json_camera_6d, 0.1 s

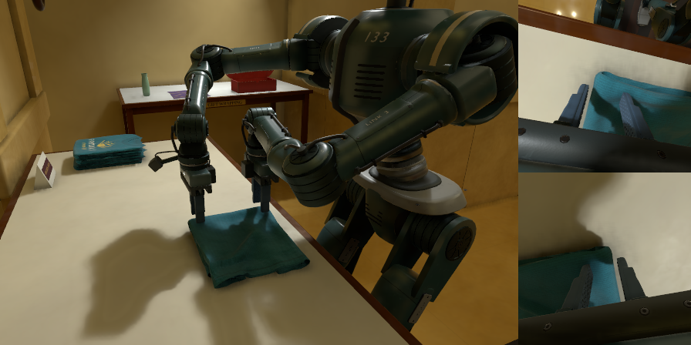R -146 97 893, 0 93 38, -39 -35 85, 35. L 4 75 938, 0 93 38, 37 35 -86, 44. Base. Camera 465, -1 -93 -37
{"right": {"position": [-0.146, 0.097, 0.893], "rotation": [-0.922, 0.148, -0.359, -0.388, -0.350, 0.853], "gripper": 0.035}, "left": {"position": [0.004, 0.075, 0.938], "rotation": [0.928, -0.141, 0.344, 0.372, 0.352, -0.859], "gripper": 0.044}, "base": [0.000, 0.000, 0.000]}

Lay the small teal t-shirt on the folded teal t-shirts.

{"right": {"position": [-0.146, 0.105, 0.896], "rotation": [-0.922, 0.148, -0.358, -0.388, -0.350, 0.853], "gripper": 0.035}, "left": {"position": [0.004, 0.082, 0.940], "rotation": [0.928, -0.141, 0.344, 0.372, 0.352, -0.859], "gripper": 0.044}, "base": [0.000, 0.000, 0.000]}
